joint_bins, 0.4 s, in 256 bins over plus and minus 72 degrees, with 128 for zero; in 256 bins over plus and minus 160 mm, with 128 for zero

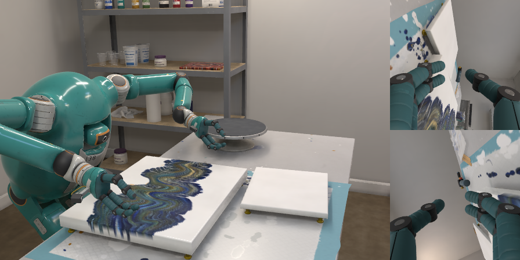R joints 109 114 -108 131 -12 -49 -49, 564 -450 937, 95 -18 -24, -19 26 -95, 30, tips 0 -24 145, 12 23 147, -12 23 147. L joints 83 83 -72 131 -10 -44 -86, 591 154 913, 88 -41 -23, 17 -17 97, 30, tips 0 24 146, 12 -23 147, -12 -23 147. Torso joints 368. Camera 1076 -1248 1404, -37 88 -29, 92 38 -2

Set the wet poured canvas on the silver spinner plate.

123 141 111 127 70 140 149 62 128 128 128 128 128 128 128 128 128 133 102 128 131 138 76 123 61 128 128 128 128 128 128 128 128 128 128
